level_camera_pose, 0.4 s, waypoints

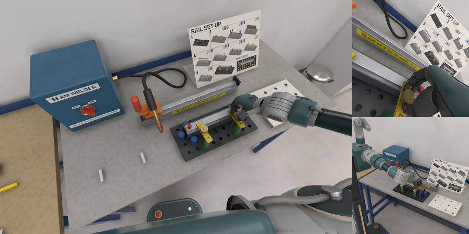R 256 582 356, 1 100 0, -28 0 96, 25, tips 14 25 124, 25 63 126, 5 66 125, -10 43 56, -22 42 51. Base. Head -9 59. Camera 701, 0 86 51, 100 0 0
R564645339501600500472500596025t500500500i500500500m500500500r500500500l500500500 B500500500 E500500

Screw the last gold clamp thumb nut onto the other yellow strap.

R563637338501600500464500593040t501492500i499512500m500510500r500498504l500499501
